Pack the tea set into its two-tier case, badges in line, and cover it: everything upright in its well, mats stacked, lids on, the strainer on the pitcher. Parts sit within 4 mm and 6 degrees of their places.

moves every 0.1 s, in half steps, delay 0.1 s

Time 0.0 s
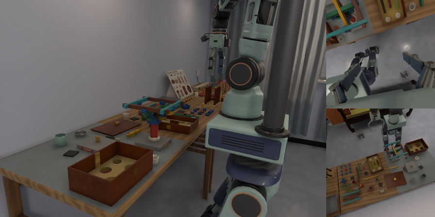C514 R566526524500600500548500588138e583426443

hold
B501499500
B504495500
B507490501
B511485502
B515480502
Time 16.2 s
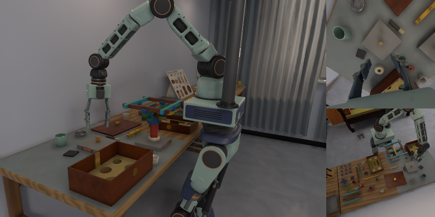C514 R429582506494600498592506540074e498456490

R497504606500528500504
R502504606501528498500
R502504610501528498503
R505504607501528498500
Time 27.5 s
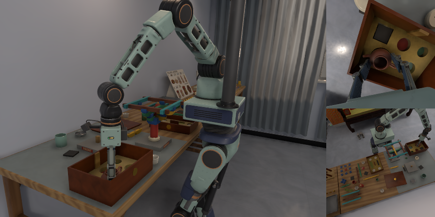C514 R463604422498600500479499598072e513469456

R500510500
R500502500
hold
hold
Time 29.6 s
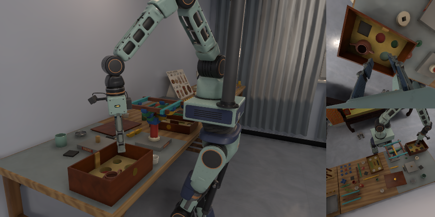C514 R468582448509600502474500597043e516449475

R523506603505494485500
R521510597504494487500
R520516596506494487500e481500524
R516524581505496489500e478510514
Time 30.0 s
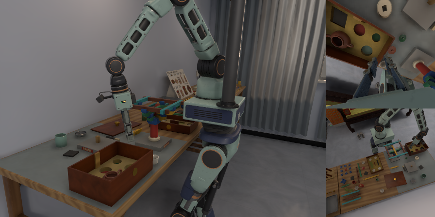C514 R473584472520598507469500595026e512447483

R513536560504496491500e472518506
R507540535e472522498
R504538515
R501526503
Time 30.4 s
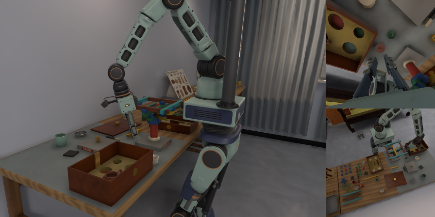C514 R475591481524597509467500594026e507451484

R498512499500500500500
hold
hold
hold
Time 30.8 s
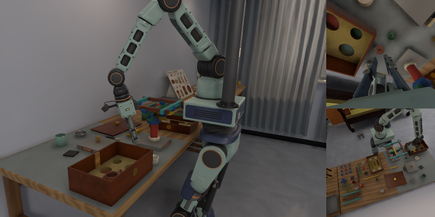C514 R475593481524597509467500594026e505453483

R500512500500494500500
R500522500500488500503
R500526500500484500500
R500522500500480500504
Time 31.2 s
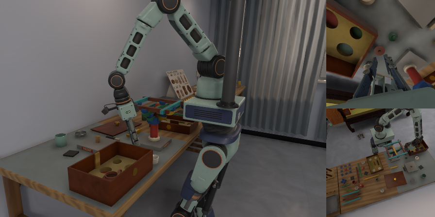C514 R475597481524597511460500592029e504455482

R500522500500480500500
R499522497500478500500
R499526497500480500500
R500530500500484500500
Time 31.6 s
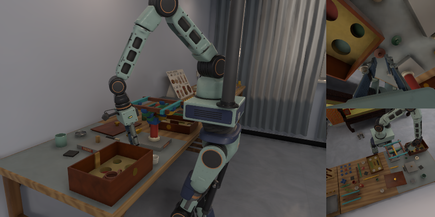C514 R475603480522596515445500584030e501458480

R500530500500490500500
R502526501
R500514500
hold
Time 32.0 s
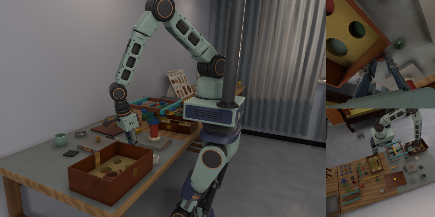C514 R475608481522596515442500582030e499462479

R500500500
R500500500500500500470
hold
hold
hold
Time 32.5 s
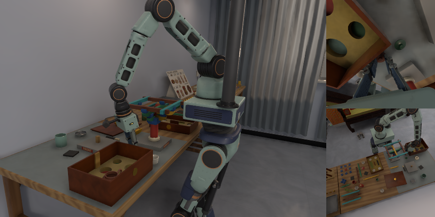C514 R475608481522596515442500582017e499462479

hold
hold
hold
hold
R500478500
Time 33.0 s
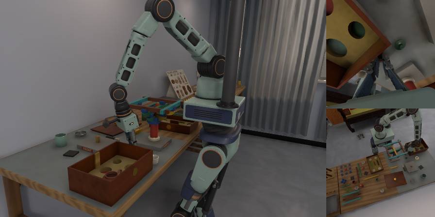C514 R475608481522596515442500582012e499462479

R500454500
R500430500
R502418496
R503416479500504500500
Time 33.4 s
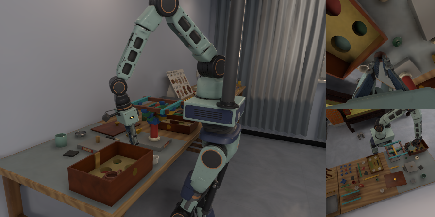C514 R475596480521597515442500582012e506453482

R506424461500510500500
R509438436501516498500e540480486
R509452413501522498500
R505468400501524498500
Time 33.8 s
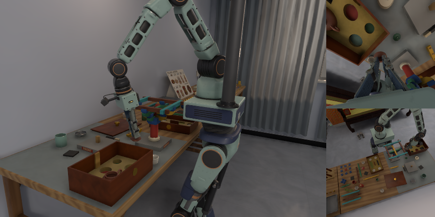C514 R476581470522597513450500587012e515447481

R496480398500524500500
R486490397500526500500
R477498397500528500500
R466506401497526501500
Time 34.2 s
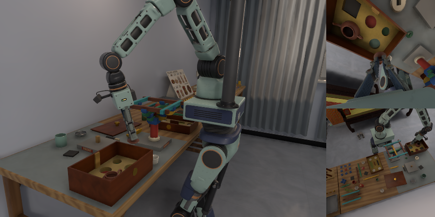C514 R475577448525596510467499595012e514453472

R457510406497526501500
R455516415497524501500
R457522428497520501500
R466530448499514502500e479552470
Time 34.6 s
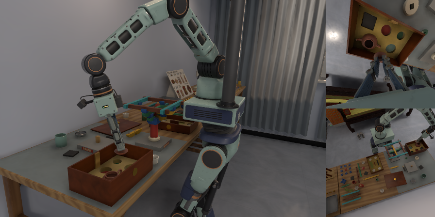C514 R465580426526596504487499599012e508465464

R476536468499510502500e485542477
R488538483e489530486
R495534496
R501522503
